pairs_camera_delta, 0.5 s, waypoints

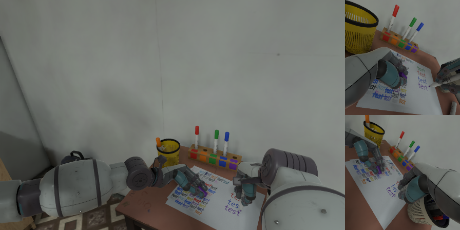R 228 261 616, 0 89 46, 6 -46 89, 4, tips 22 45 152, 34 70 154, 9 70 154. L 102 276 710, 79 60 -7, -26 23 -94, 3, tips 21 -43 153, 35 -67 156, 9 -66 154. Base. Camera 595, -2 -89 -45

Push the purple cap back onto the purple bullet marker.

R: position x=-1 y=-37 z=-13 rotation rx=+0.5 ry=+0.1 rz=+16.5 grip=-4 thumb thumb_x=+3 thumb_y=+13 thumb_z=-4 index index_x=-2 index_y=-8 index_z=-3 middle middle_x=-1 middle_y=-6 middle_z=-2 | L: position x=-1 y=-19 z=-10 rotation rx=-1.8 ry=+0.7 rz=-1.3 grip=-3 thumb thumb_x=+2 thumb_y=-13 thumb_z=-3 index index_x=-3 index_y=+10 index_z=-3 middle middle_x=+0 middle_y=+5 middle_z=-2 | base forward=+0 left=+0 turn_left=+0.0
